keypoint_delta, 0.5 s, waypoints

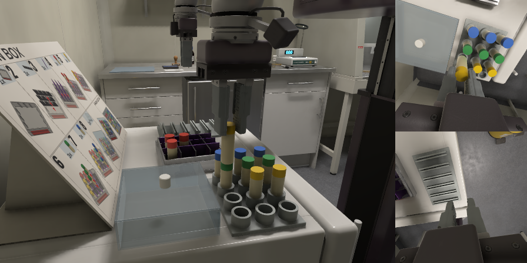R -35 74 821, 0 100 0, -20 0 98, 22. L 49 127 377, -1 100 -1, 96 1 29, 21. Base. Camera 276, 0 34 94, 100 0 0

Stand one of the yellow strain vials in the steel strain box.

R499500501 L442502609487500518519501485 B500500500
